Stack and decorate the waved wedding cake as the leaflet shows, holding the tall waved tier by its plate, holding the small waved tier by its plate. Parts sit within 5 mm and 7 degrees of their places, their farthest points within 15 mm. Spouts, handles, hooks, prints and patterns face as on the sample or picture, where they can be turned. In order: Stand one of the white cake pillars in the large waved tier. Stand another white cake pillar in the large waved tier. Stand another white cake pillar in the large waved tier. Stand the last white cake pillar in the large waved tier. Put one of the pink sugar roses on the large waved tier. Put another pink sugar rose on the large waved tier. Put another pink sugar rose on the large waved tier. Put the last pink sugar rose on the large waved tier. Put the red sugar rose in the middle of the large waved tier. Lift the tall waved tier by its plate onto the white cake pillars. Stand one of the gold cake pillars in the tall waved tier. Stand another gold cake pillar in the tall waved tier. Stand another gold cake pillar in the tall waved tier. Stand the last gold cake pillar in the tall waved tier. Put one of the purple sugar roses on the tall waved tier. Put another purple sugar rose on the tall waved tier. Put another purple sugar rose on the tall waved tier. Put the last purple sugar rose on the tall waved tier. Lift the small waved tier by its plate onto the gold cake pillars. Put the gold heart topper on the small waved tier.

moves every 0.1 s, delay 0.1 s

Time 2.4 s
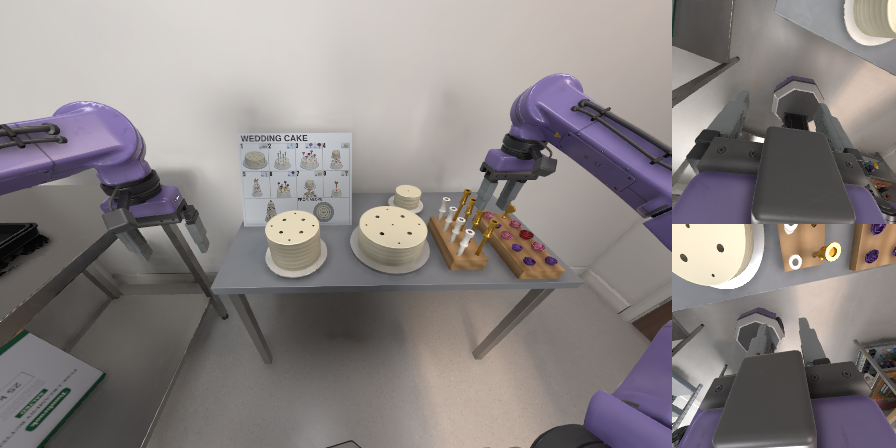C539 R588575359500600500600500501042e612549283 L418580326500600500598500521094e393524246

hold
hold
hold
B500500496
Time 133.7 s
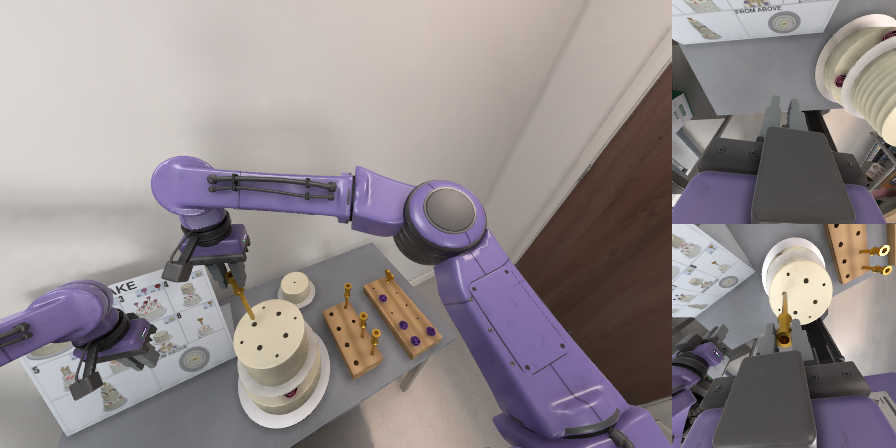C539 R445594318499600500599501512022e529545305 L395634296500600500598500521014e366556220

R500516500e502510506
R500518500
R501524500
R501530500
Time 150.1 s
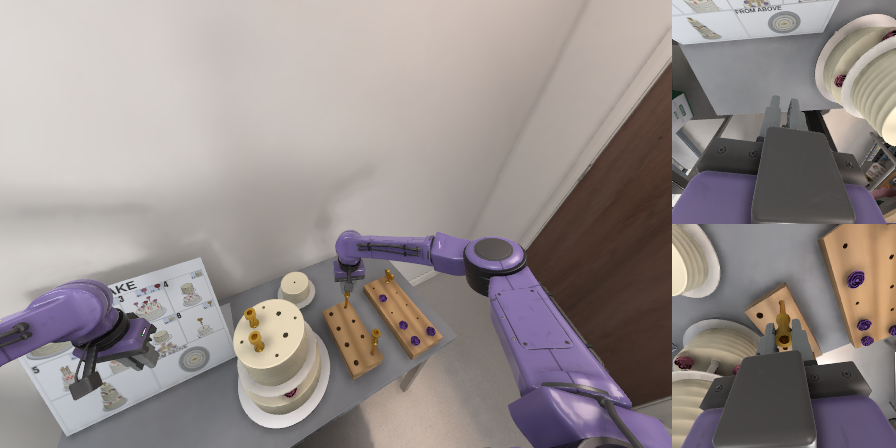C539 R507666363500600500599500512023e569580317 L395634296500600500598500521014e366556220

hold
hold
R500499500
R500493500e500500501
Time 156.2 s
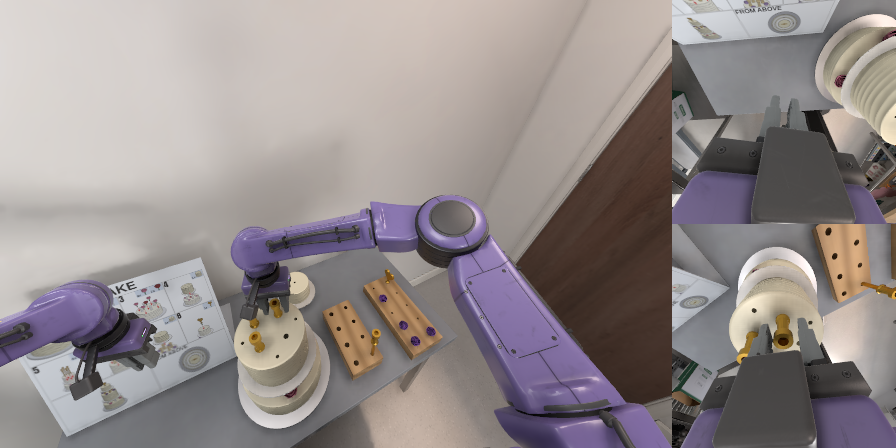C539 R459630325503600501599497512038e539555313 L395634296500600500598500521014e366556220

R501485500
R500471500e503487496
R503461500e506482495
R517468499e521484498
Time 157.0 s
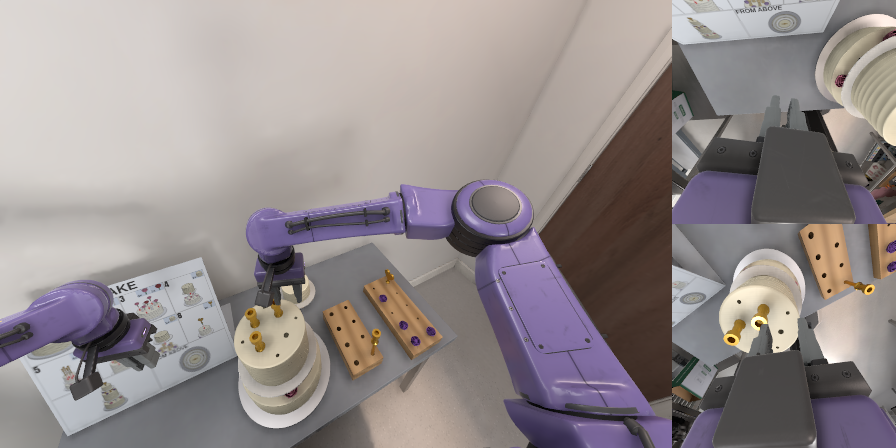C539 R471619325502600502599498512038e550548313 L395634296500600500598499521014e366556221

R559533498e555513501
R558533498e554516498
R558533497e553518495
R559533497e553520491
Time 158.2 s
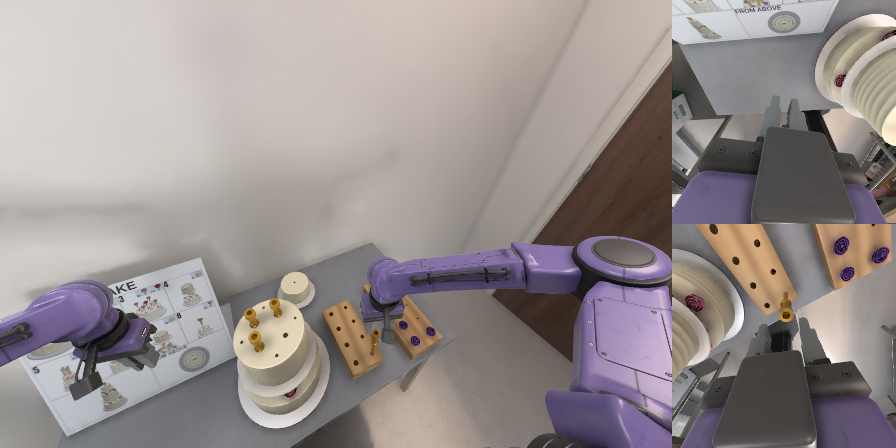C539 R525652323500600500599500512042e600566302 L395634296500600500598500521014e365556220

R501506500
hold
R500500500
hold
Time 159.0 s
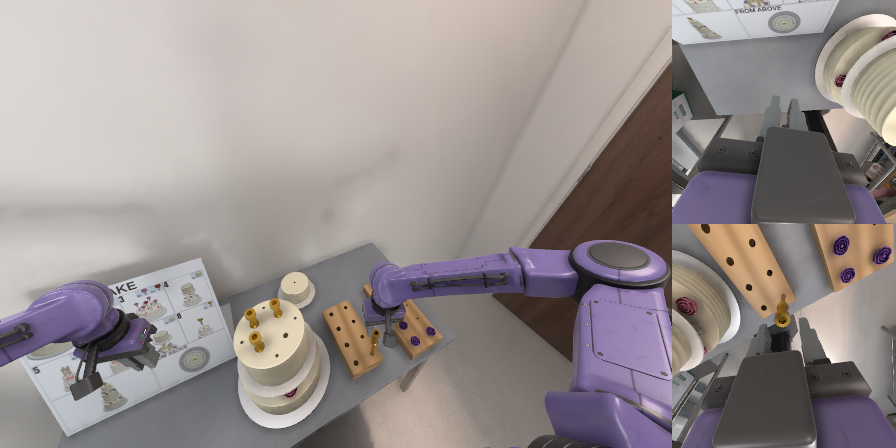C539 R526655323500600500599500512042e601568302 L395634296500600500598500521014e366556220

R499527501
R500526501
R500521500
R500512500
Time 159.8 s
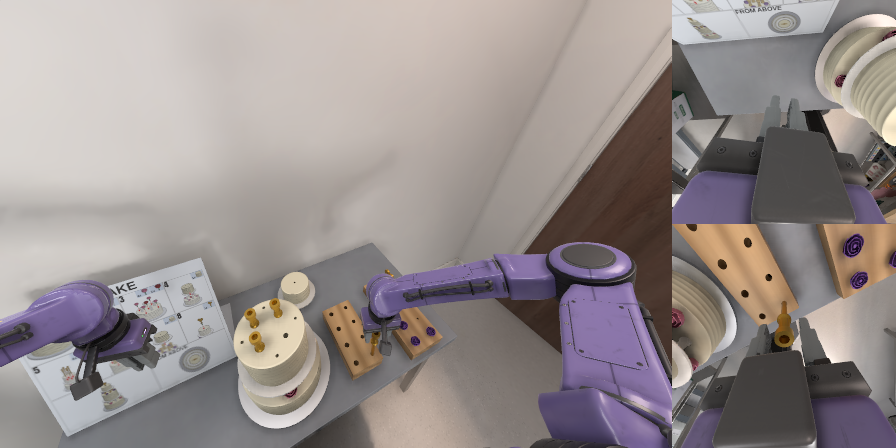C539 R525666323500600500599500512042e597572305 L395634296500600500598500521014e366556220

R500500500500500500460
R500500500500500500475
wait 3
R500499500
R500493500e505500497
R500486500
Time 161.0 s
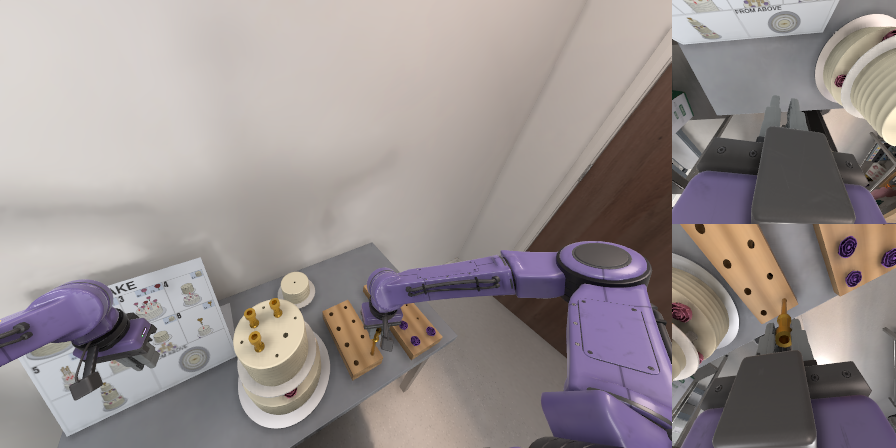C539 R525659324500600500599500512022e599569304 L395634296500600500598500521014e366556220

R495456499e504484494
R489451498
R478447496
R467447493
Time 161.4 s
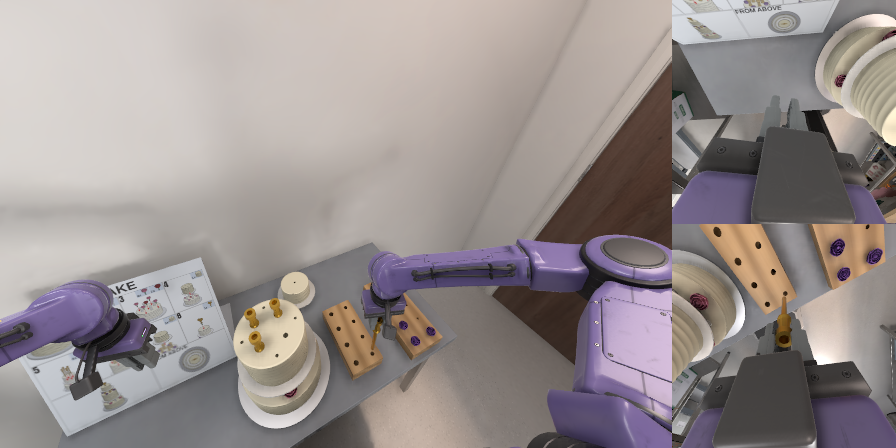C539 R525647323500600500599500512022e601564301 L395634296500600500598500521014e366556220

R460447491e471468510
R457447491e467469510
R457448491e466469507
R457448491e464469505
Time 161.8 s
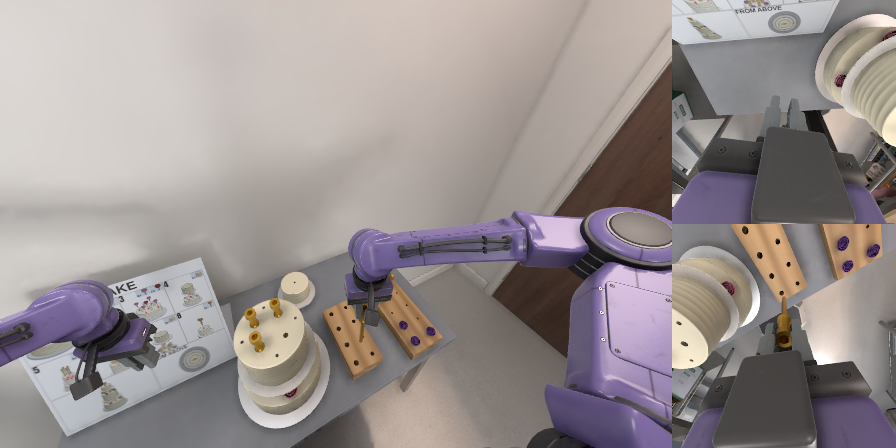C539 R512626321501600500599499512022e592553304 L395634296500600500598500521014e366556220

R457448491e463469502
R457447491e462470499
R457447491e462470496
R456449491e460472494
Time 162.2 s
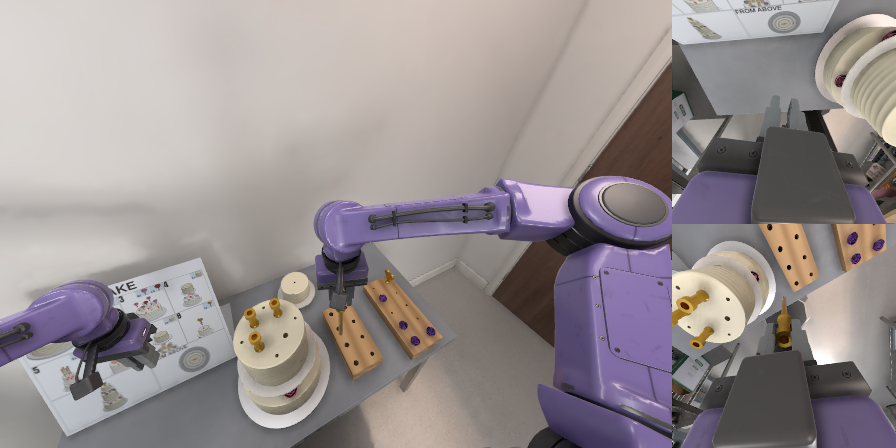C539 R497608318501600500599499512022e579542305 L395634296500600500598500521014e366556220

R453453490e457475494
R450459490e452479494
R447472489e449485495
R448486489e450492496
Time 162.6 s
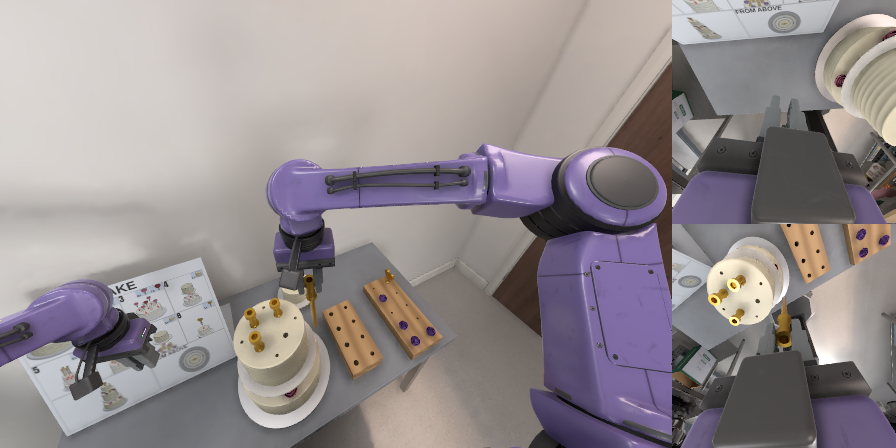C539 R482592315501600500599499512022e564533303 L395634296500600500598500521014e366556220

R460501491
R475509495
R490510498
hold
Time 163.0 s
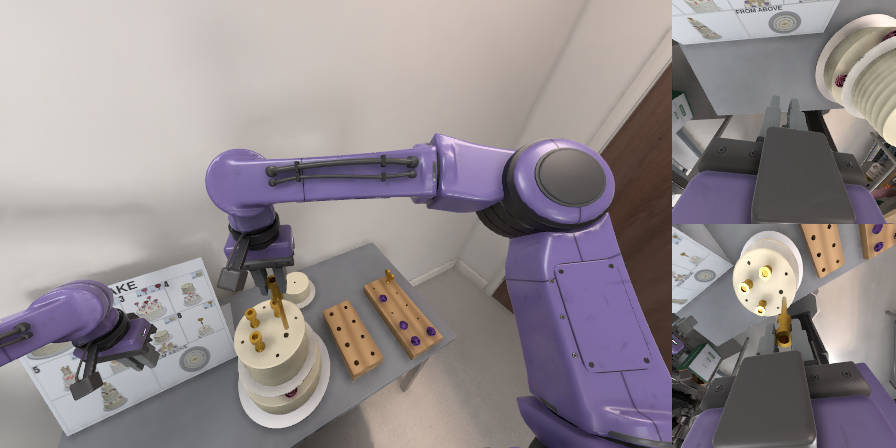C539 R467589311501600500599499512022e551531302 L395634296500600500598500521014e366556221

hold
hold
hold
R500504500
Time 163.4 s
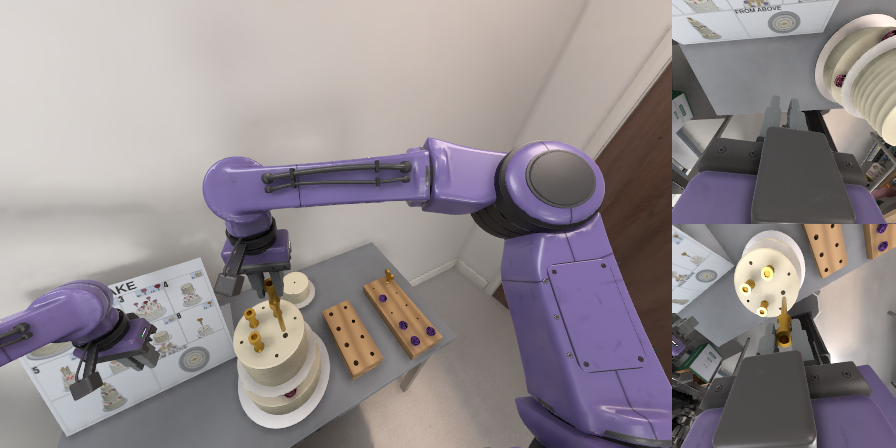C539 R466591311500600500599500512022e549532303 L395634296500600500598500521014e366556220

R500508500501500501500
R501512500
R501513500502500501500
R501514500
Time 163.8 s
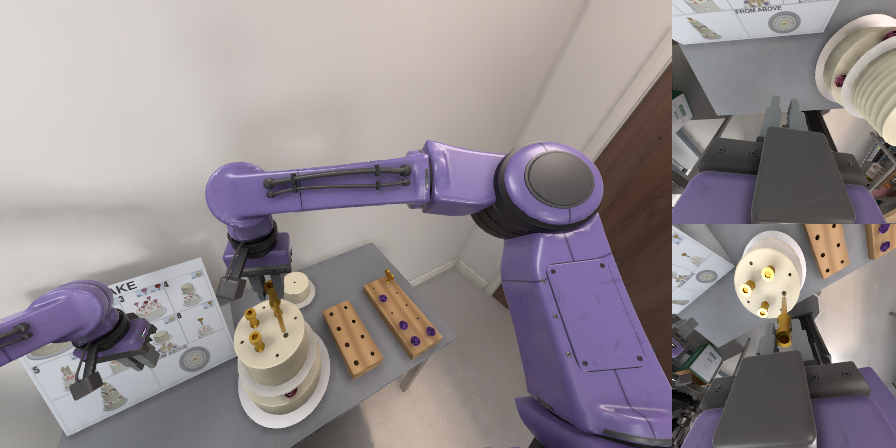C539 R466593311500600501599500512022e550532303 L395634296500600500598500521014e366556220

R500515500502500500500e500506504
R500516499
R500518500
R500524500
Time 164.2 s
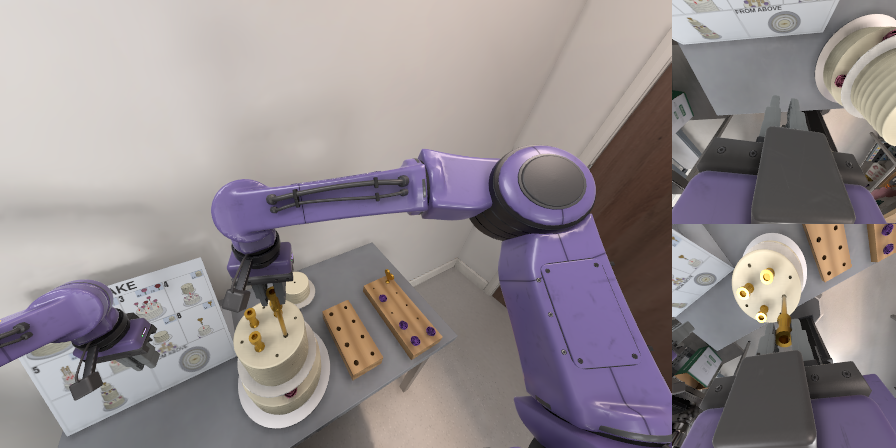C539 R466597311499600502599500512022e550534304 L395634296500600500598500521014e366556220

R500531500e498512508
R500537499e497515510
R500541500e497518511
R500543500e496518511
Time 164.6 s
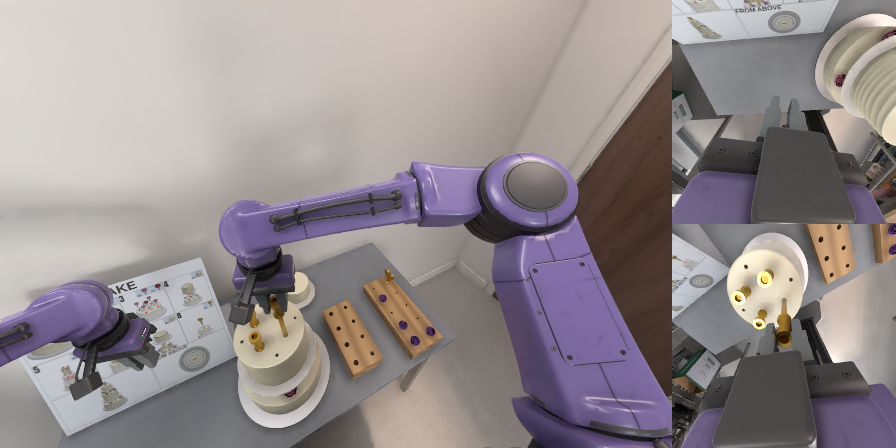C539 R466606312499600503599500512022e549537307 L395634296500600500598500521014e365556221

R500543501e496518510
R500542500e495518509
R501540500e495518508
R500533500e496515507
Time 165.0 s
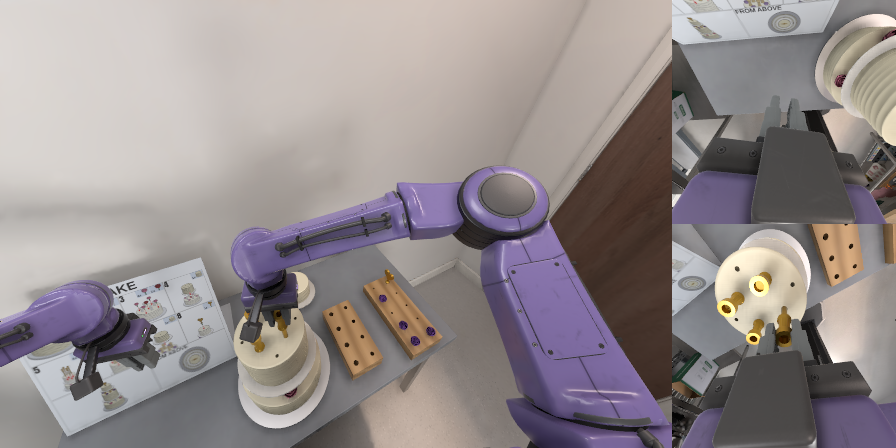C539 R466619311499600503599500512022e547542310 L395634296500600500598500521014e366556221

R500526500
R500519500
R500515500
hold
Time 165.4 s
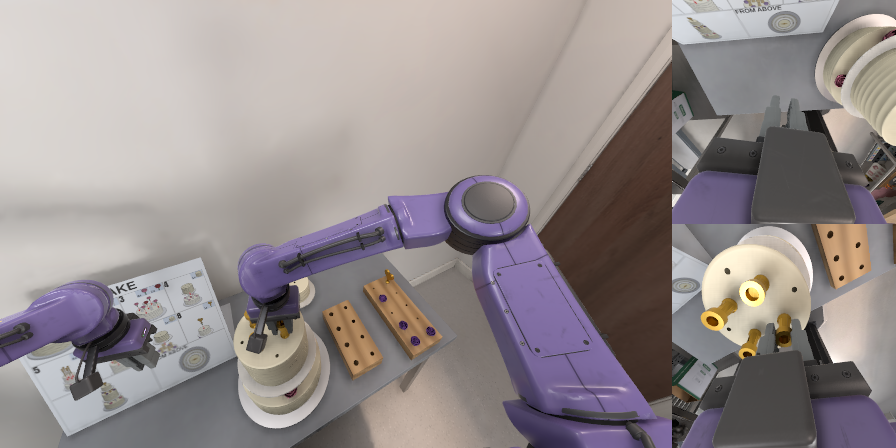C539 R466628311499600503599500512022e546546311 L395634296500600500598500521014e366556221

R500507500
hold
hold
R500503500500500500516
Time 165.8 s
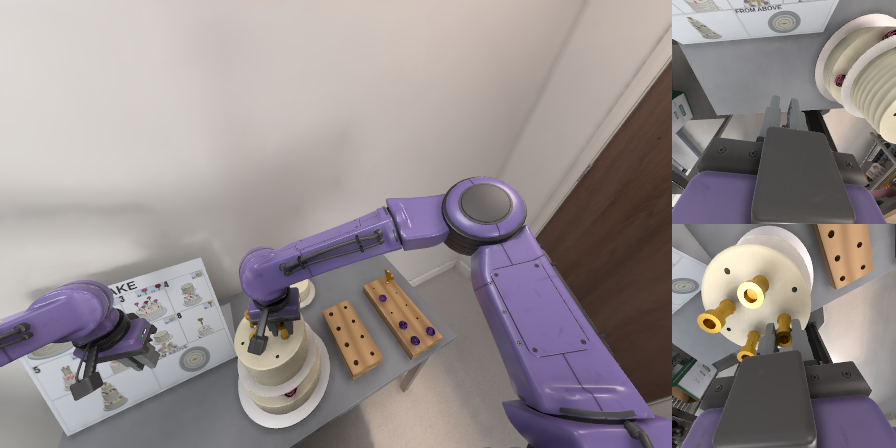C539 R466629312499600503599500512022e545547312 L395634296500600500598500521014e365556221

R500500500
hold
R500495500
R501491499
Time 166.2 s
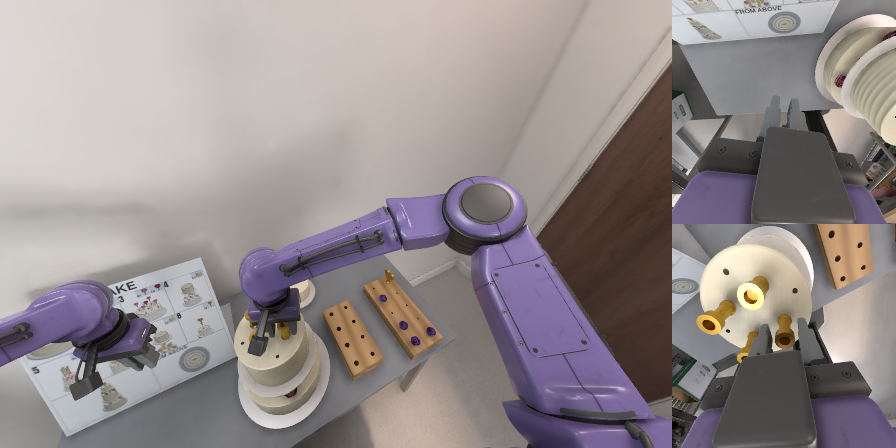C539 R466629311499600503599500512038e546546311 L395634296500600500598500521014e366556220

R501484500
R502470502e508488495
R505459504500499500500e513486494
R512463510499493500500
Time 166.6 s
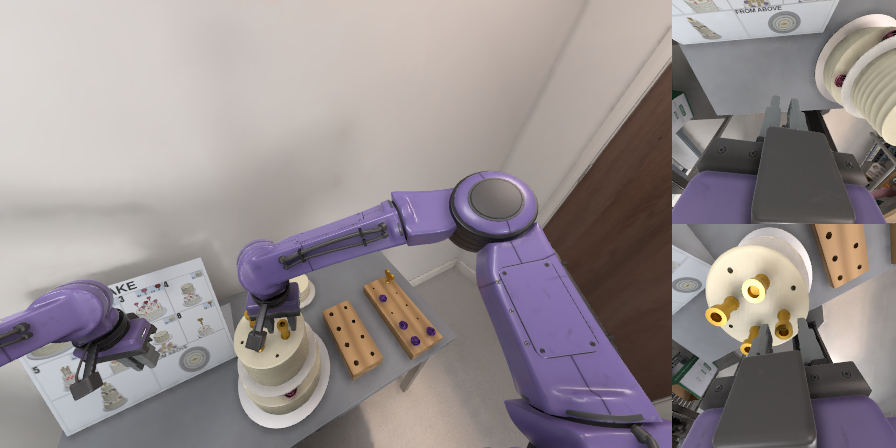C539 R467623311499600503599500512038e547544310 L395634296500600500598500521014e366556220

R520476515499486499503
R526492521499480499500
R530504524500477499500e530516508
R532515526500476499500e531523510
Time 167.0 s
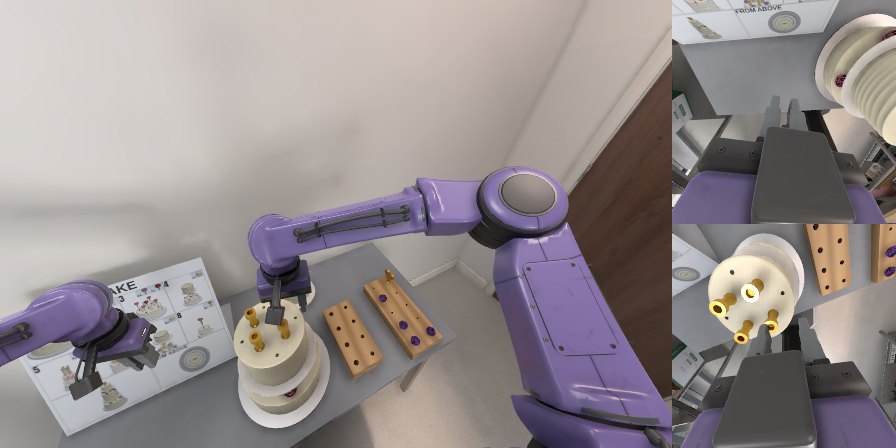C539 R473615317499600502596500528041e554542310 L395634296500600500598500521014e366556221

R532524526500477499500e531527510
R533529526500477499500e530528508
R532532525500477499500e530529506
R532533525500477499500e529529504
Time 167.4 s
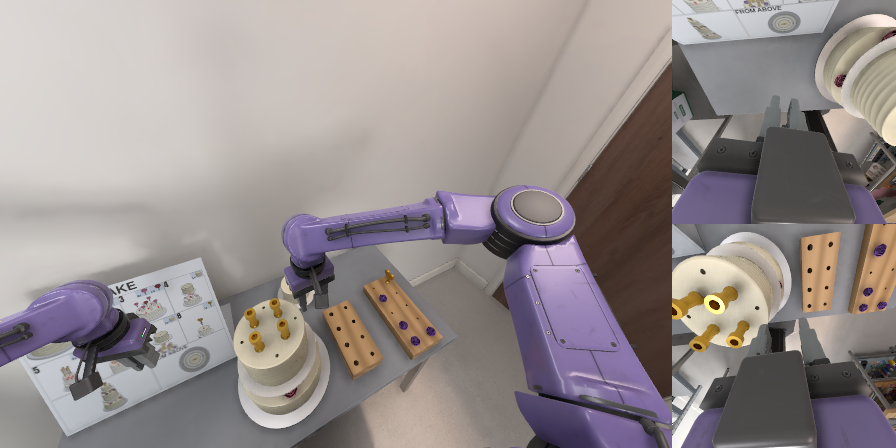C539 R484623326499600502584500553041e565551313 L395634296500600500598500521014e366556220

R532533525500477499500e526531503
R532533525500477499500
R533533525500477499500
R533533526500477500500
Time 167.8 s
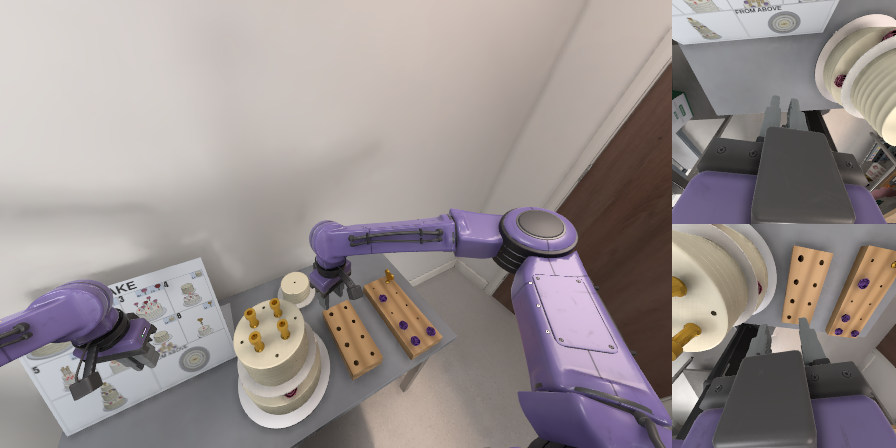C539 R495634334500600501567499574041e574561314 L395634296500600500598500521014e366556220

R532533526500477500500
R532533525500477500500e519527496
R532532525500477499500e518525495
R533532525500477499500e516525495
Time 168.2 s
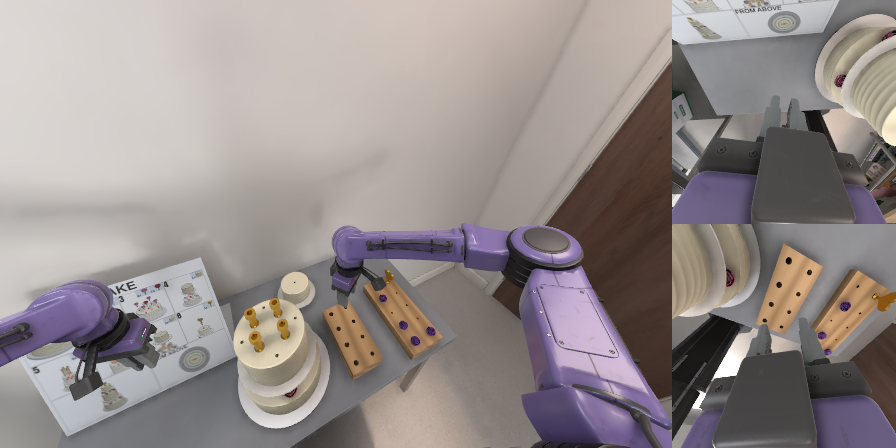C539 R506645343499600501544500590041e582570313 L395634296500600500598500521014e366556220

R532532526500477499500
R532533526500476500500
R532533526500476500500
R532533525500476500500
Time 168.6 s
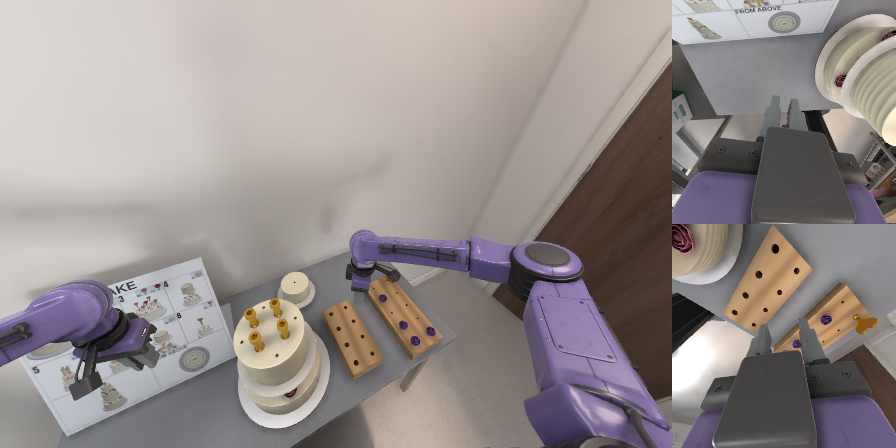C539 R515655351500600500522500598041e587578312 L395634296500600500598500521014e366556220

R532532525501477500500
R532532525501477500500e506519495
R533532525501477500500e502520497
R533533525500477500500e500520497
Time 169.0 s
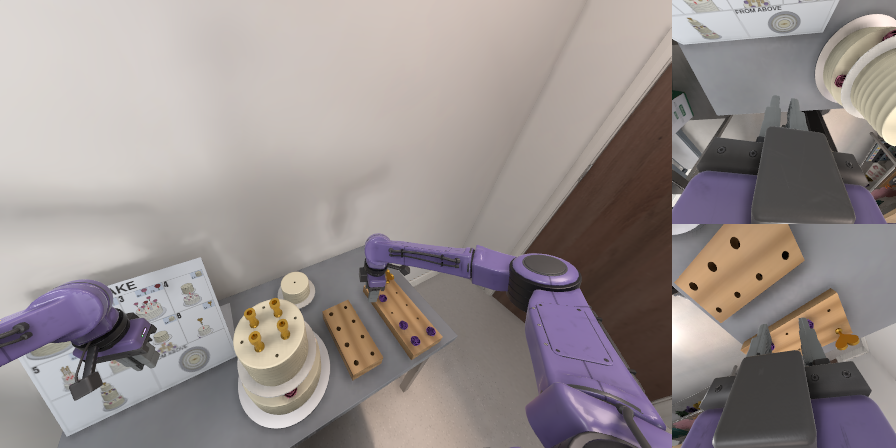C539 R528667361499600500491500600041e589584310 L395634296500600500598500521014e366556220

R532533525500477500500e497519498
R530532524500478500500
R526529522500480500500
R519524516501485499500
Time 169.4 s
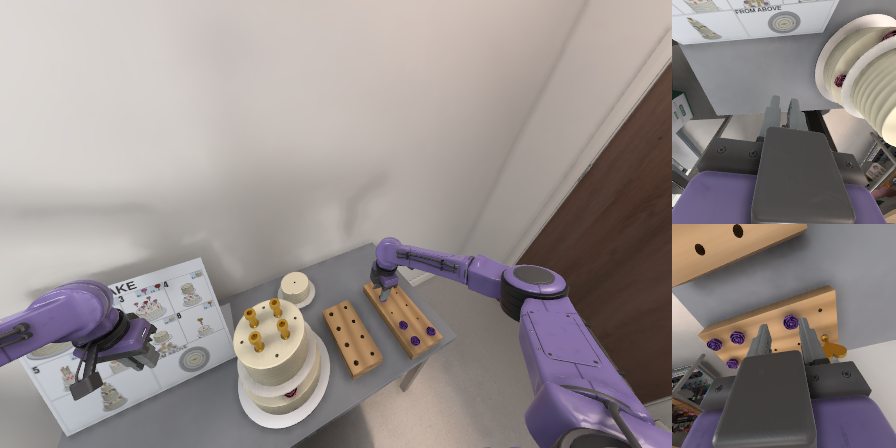C539 R537677368499600499468500595041e588591309 L395634296500600500598500521014e366556220

R511519509
R505512503501496500500
hold
hold
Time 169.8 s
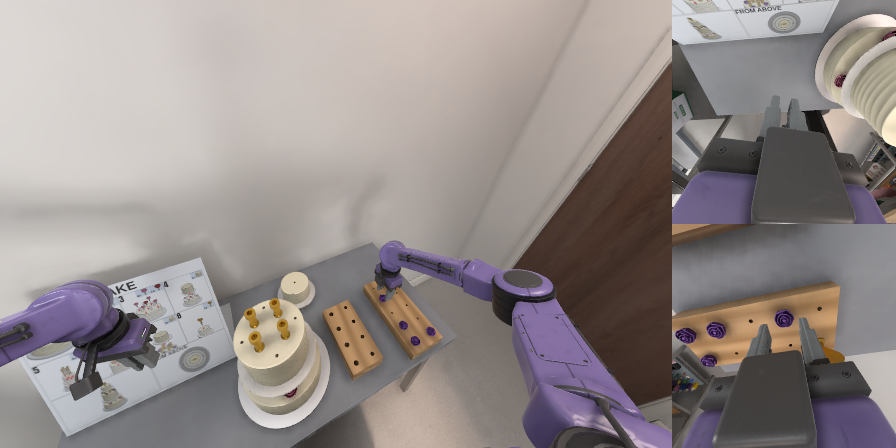C539 R542685372500600500455500589041e586594310 L395634296500600500598500521014e366556220

hold
R499505500
R499511500
R499517499
R499520499
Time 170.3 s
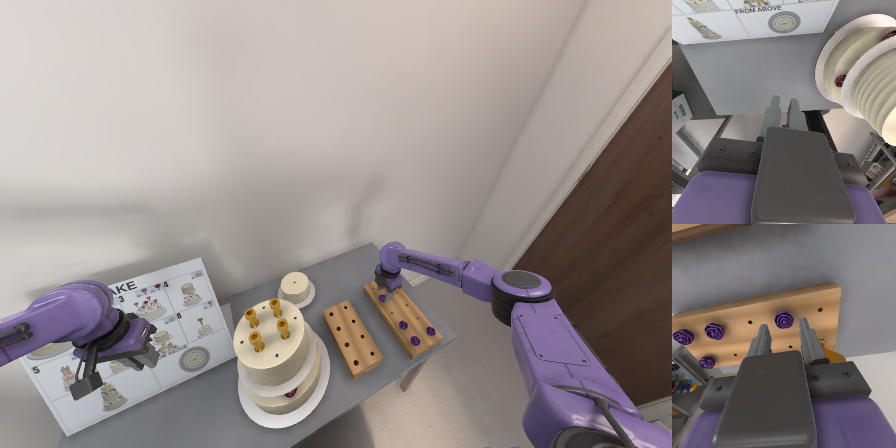C539 R542686372500600500455500589041e585595310 L395634296500600500598500521014e366556220

R500519499
R500516499
R500509500
hold
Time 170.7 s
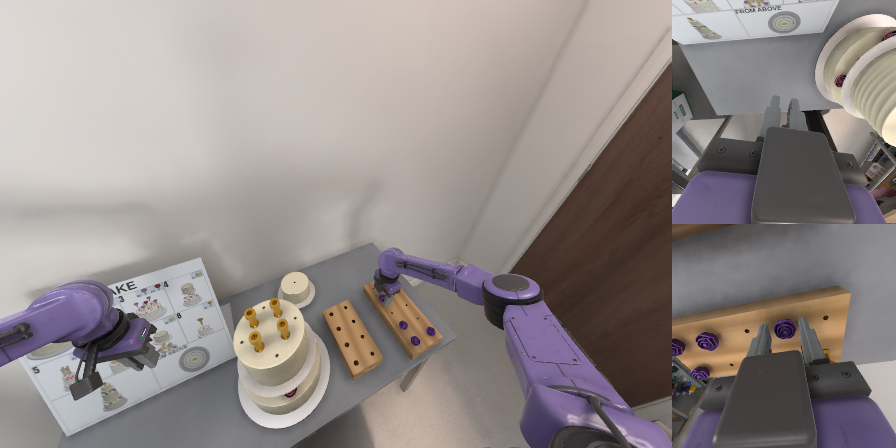C539 R542693372500600500455500589041e582598310 L395634296500600500598500521014e366556220

R500501500
hold
R500500500500500500484
Re500503499
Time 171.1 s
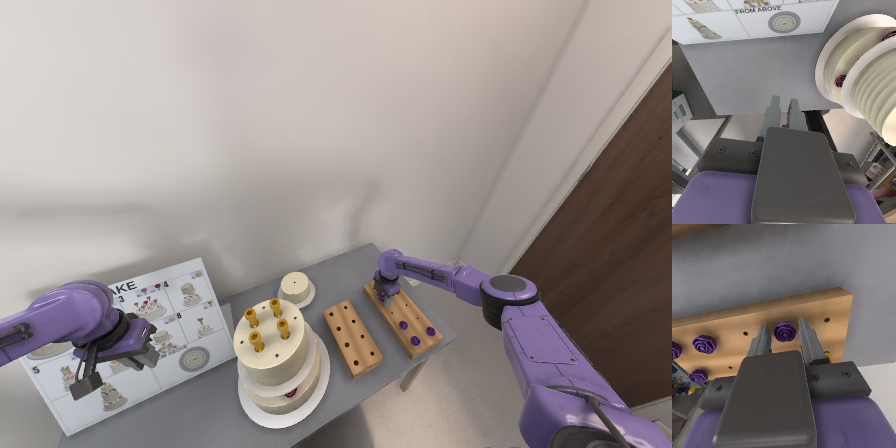C539 R542694372500600500455500589041e582599310 L395634296500600500598500521014e366556220

R500500500
hold
hold
hold
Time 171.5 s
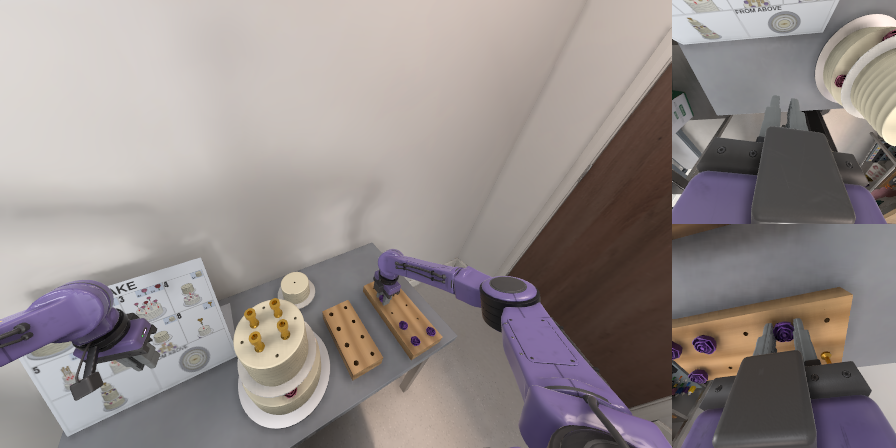C539 R542694372500600500455500589028e582599310 L395634296500600500598500521014e366556220

R500496500
R500490500
R499477500
R499461499
R491450494e517477499
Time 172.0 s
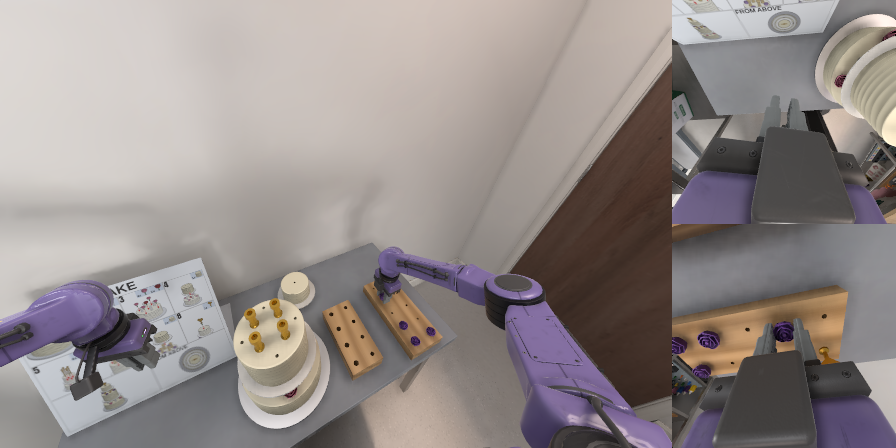C539 R542690372500600500455500589028e583598309 L395634296500600500598500521014e366556220

R480446486e515477499
R467449478e510477500
R458452473e503478503
R454455471e497480505
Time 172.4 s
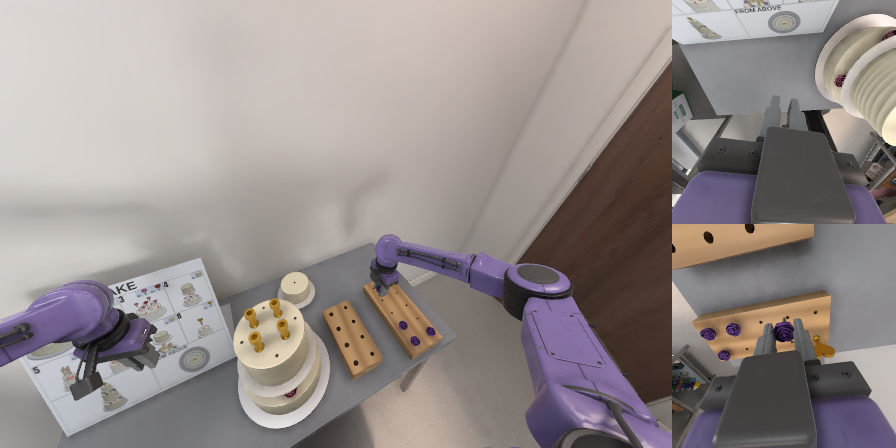C539 R535672367499600501455499589028e589589309 L395634296500600500598500521014e366556221

R452456470e491482507
R452456470e488479508
R453456470e484481509
R454456470
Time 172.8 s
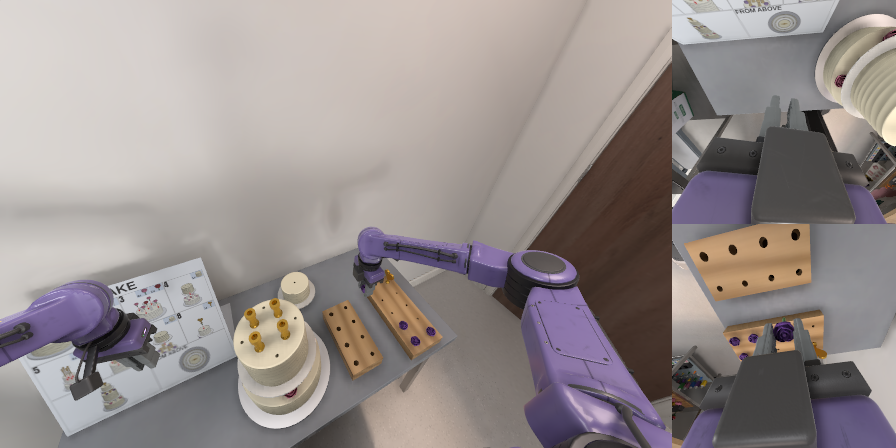C539 R519657357500600501455499589028e587583311 L395634296500600500598500521014e366556220

R453456470
R453457470
R453457470e471475509
R453457470e471476507
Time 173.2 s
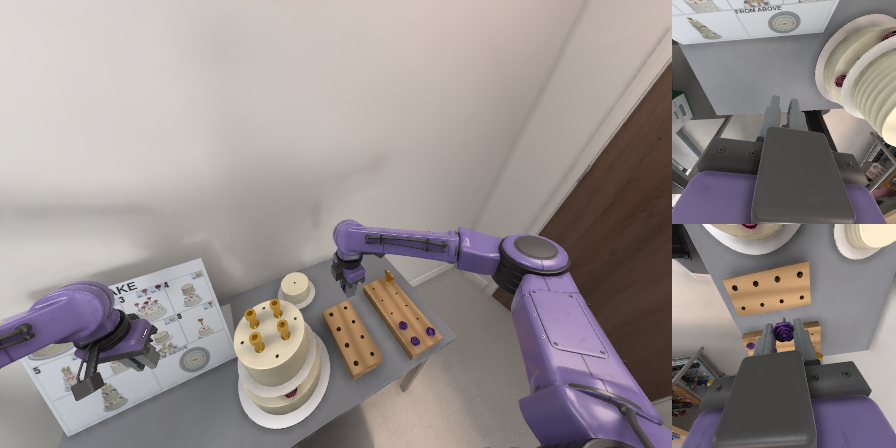C539 R503643347500600500455500589028e581575314 L395635296500600500598500521014e366556221

R454457470e467476506
R454456470e466474504
R454456470e464472502
R453456470e461473500
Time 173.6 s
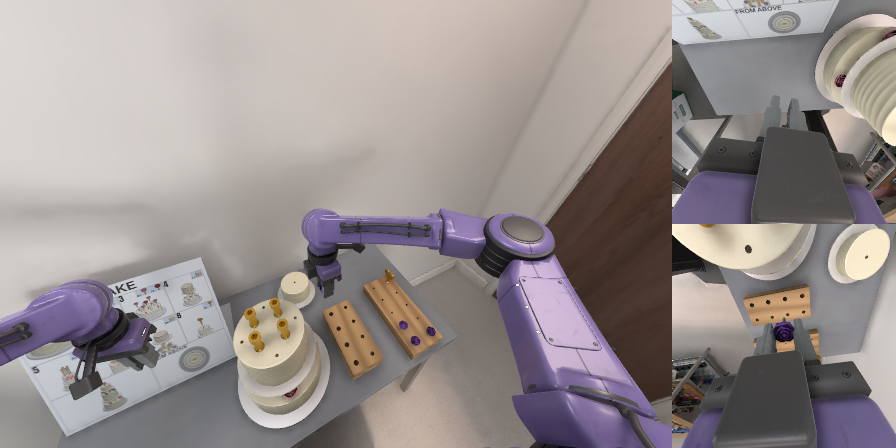C539 R487627337500600500455500589028e570566316 L395634296500600500598500521014e366556220

R453457470e459472497
R452461469e456475495
R449466467500500500500e453477492
R446475465e449483490
